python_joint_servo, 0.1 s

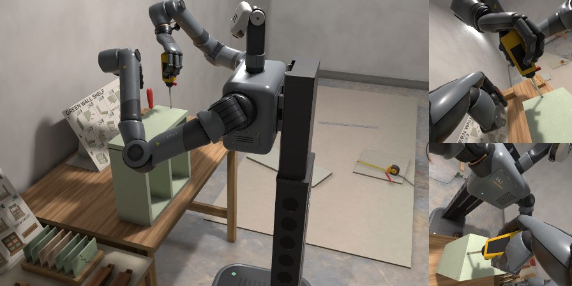R joints 62 57 -14 118 134 -105 -61, 395 -97 475, 18 20 -96, -82 58 -3, 39, tips 15 19 123, 26 71 125, 6 78 125, -14 67 121. L joints 54 35 -20 114 92 -82 -8, 494 -33 431, -5 -31 -95, -13 95 -30, 0, tips 23 -44 81, 23 -47 124, 6 -44 75, -13 -40 67. Torso joints 682. Base. Camera -254 1461 1092, 26 -84 -48, -96 -28 -1
right.servo_j([1.087, 0.988, -0.249, 2.058, 2.342, -1.829, -1.070])
right.gripper.move(0.039)
right.move_thumb(0.015, 0.019, 0.123)
right.move_index(0.026, 0.071, 0.125)
right.move_middle(0.006, 0.078, 0.125)
right.move_ring(-0.014, 0.067, 0.121)
left.servo_j([0.945, 0.604, -0.355, 1.983, 1.601, -1.429, -0.136])
left.gripper.move(0.000)
left.move_thumb(0.023, -0.044, 0.081)
left.move_index(0.023, -0.047, 0.124)
left.move_middle(0.006, -0.044, 0.075)
left.move_ring(-0.013, -0.040, 0.067)
torso.move(0.682)
base.move(0.000, 0.000, 0.000)

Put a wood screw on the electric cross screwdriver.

right.servo_j([1.067, 0.989, -0.254, 2.063, 2.329, -1.820, -1.076])
right.gripper.move(0.024)
right.move_thumb(0.024, 0.075, 0.094)
right.move_index(0.023, 0.036, 0.110)
right.move_middle(0.006, 0.057, 0.119)
right.move_ring(-0.013, 0.059, 0.118)
left.servo_j([0.947, 0.602, -0.356, 1.975, 1.602, -1.429, -0.140])
left.move_thumb(0.023, -0.045, 0.081)
left.move_index(0.024, -0.047, 0.124)
